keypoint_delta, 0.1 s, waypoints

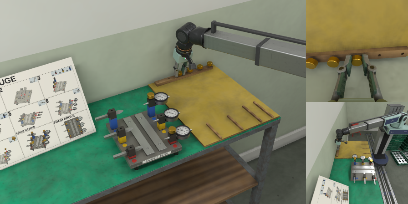R 99 883 1399, -10 97 22, -91 0 -42, 25. Base. Camera 926, -2 60 80, 100 3 0

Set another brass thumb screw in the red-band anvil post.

R500486500478500490522500510 B500500500
